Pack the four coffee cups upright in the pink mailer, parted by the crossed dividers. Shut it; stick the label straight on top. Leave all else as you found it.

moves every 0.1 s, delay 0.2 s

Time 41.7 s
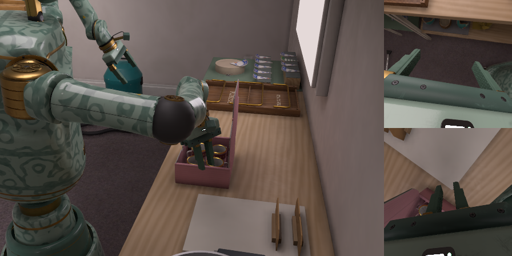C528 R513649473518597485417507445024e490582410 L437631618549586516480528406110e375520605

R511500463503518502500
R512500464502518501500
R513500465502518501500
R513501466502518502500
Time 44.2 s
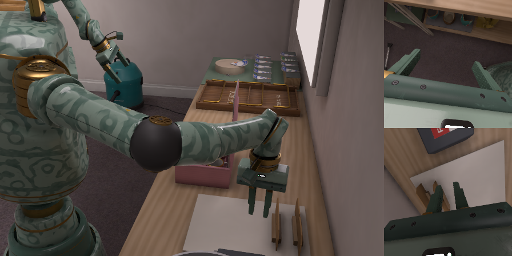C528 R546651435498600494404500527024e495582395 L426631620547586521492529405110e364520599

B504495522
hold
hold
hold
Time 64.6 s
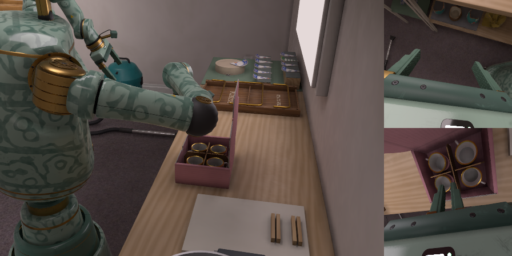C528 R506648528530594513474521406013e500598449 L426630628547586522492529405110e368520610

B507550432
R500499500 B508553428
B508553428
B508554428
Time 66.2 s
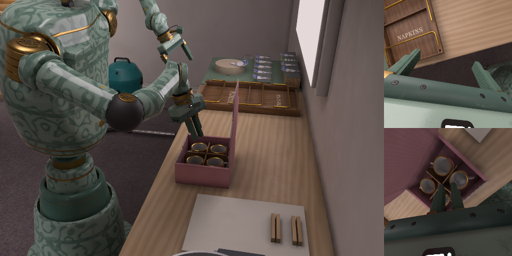C528 R506648518533594495428521434013e460597454 L491630645551586493442529424110e429520660

hold
hold
L501499500
L504499500498498498500
L508499499496495496500
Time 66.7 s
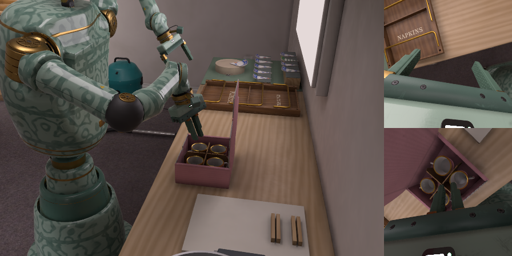C528 R506648518533594495428521434013e460597454 L491630645551586493442529424110e429520660

L513498499495493495500e494515516
L517498498493492494500e492520520
L520498497491490493500e491526523
L522498496490488493500e492532525
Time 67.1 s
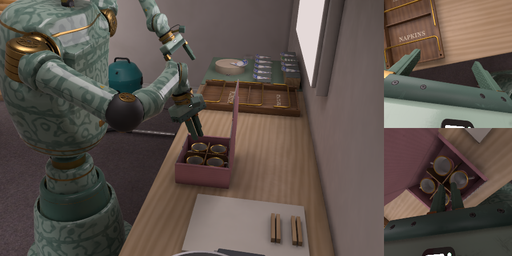C528 R506648518533594495428521434013e460597454 L497630645558581492452526416110e427526666

L524499493488487494500e494538526
L524501490487487495500e497544525
L524502486486487497500e501550523
L524504480485488500500e506555520
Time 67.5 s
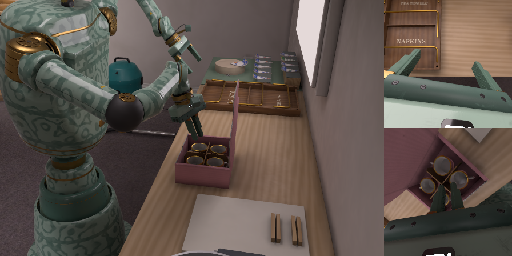C528 R506648518533594495428521434013e460597454 L507630642567574490471514405110e424542677

L523506475485490502500e512558515
L523507470487492505500e518559510
L521508467490495507500e527557502
L518508463493498509500e533554494
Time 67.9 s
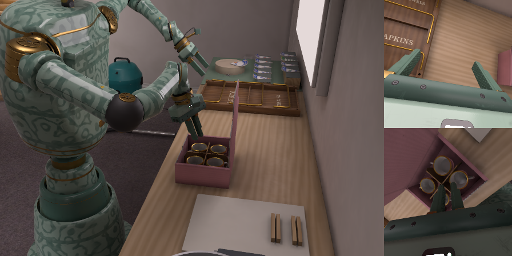C528 R506648518533594495428521434013e460597454 L518633632566573485487492401110e430567683

L515507460496501510500
L512504455499505511500
L509501453502508511500
L506495450504512510500
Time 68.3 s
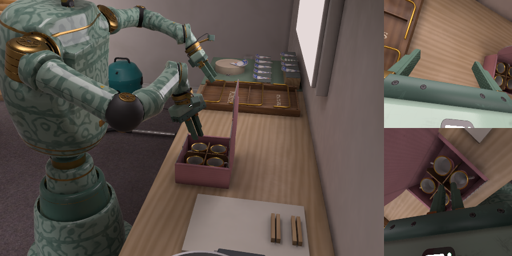C528 R506648518533594495428521434013e460597454 L525637614554582479488483402110e445589678

L503490449505514508500
L500485451506516506500e542514462
L498482453507517505500e538509462
L497480457507517503500e534504461
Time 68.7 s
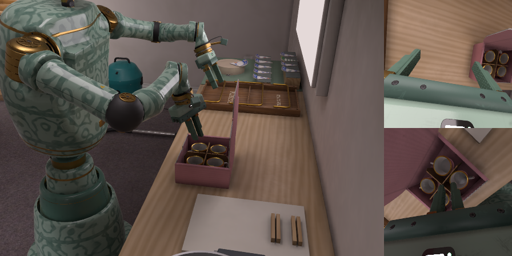C528 R506648518533594495428521434013e460597454 L527633592538589475471486405110e465600662

L496480462507517501500e528500465
L495480467506516500500e524498468
L495482473506514500500e520496470
L496484478505511499500e515496476
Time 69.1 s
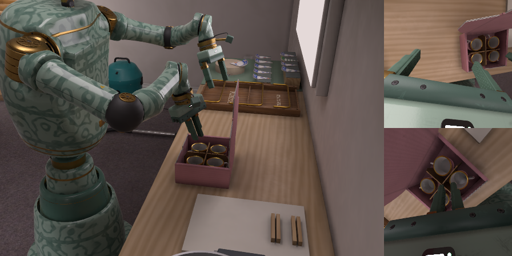C528 R506648518532594495428521434013e460597454 L525624574528593476448494415110e478600647

L496488484504508499500e510496483
L497492490502505499500e506497489
L499496496501503499500
hold
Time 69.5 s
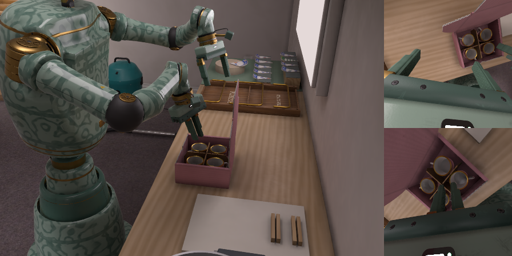C528 R506648518533594495428521434013e460597454 L524619567526594478437500423110e483598638

hold
R500484487499493505500 L502499500502506502460
R500468474499487509500 L504498500505512504460
R500462467499485511500 L505498500507515505460
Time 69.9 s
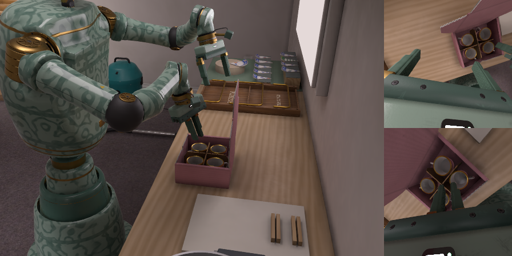C528 R506646516530595495430519431013e460596452 L524619567525595478433500426109e484598637

R499463468499484511500 L507498500506515504463
R500464470498484510500 L513498498502515502500
R501467472498483509500 L519498495498515500500
R503472474499483507500 L524500493494513497500
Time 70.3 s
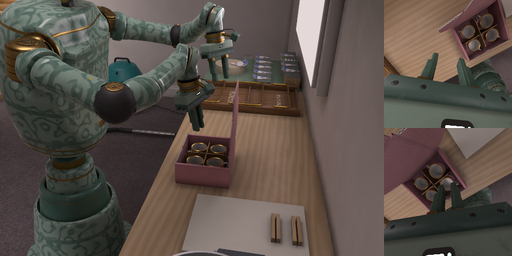C528 R506630502516599499447508416013e457585443 L528618566514597481418501443041e486595632

R505477478499482505500 L525501491491511496500
R506482481499482503500 L516501494493506497500
R506486485499482501500
R507490488499482499500
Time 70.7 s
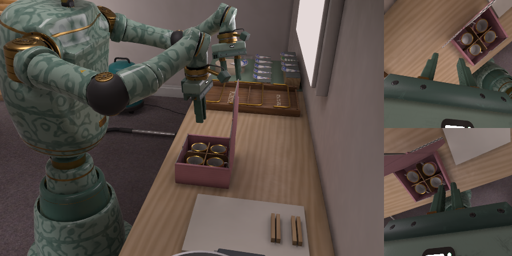C528 R508619493508600501472504404013e455580440 L538619563513594469410499457041e487600627

R508493489500481497527 L500499501500500499500
R509496491500482497500
R509498493500482496500
R509499496501482495500
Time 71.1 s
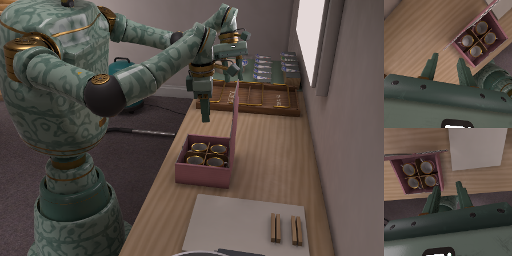C528 R512616488510599504500504400040e454581439 L538619563514594469410499457041e487601627

R509501496502482495500e498518500
R509502497502482494500
R510503498501482494500
R509502498501482494500
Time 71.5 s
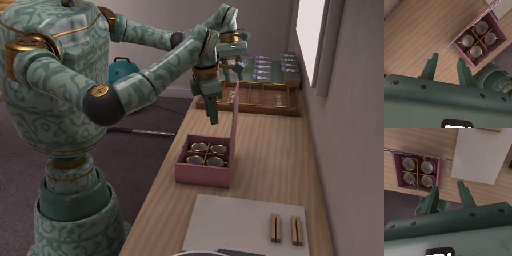C528 R516617486516598510527505404040e453588439 L538619563514594469410499457041e487601627

R509502498501482494500
R509502498502482494500
R509503498502482494500
R509503498501482494500
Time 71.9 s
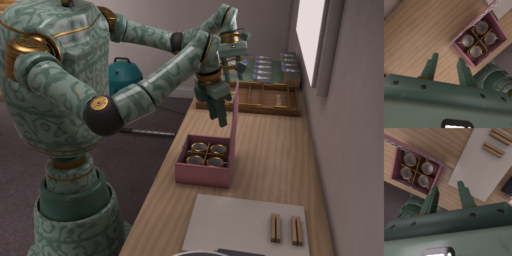C528 R521618485521596517553504415040e452594440 L538619563514594469410499457041e487601627

R508502499501483495500
R505501499501490497500
hold
R499499500500500499500
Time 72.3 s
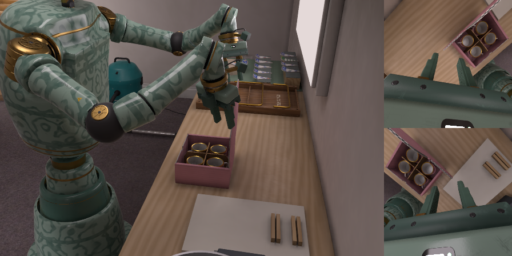C528 R524619484523594524571501429040e452598441 L538619563514594469410499457041e487601627

L499499500
hold
hold
hold
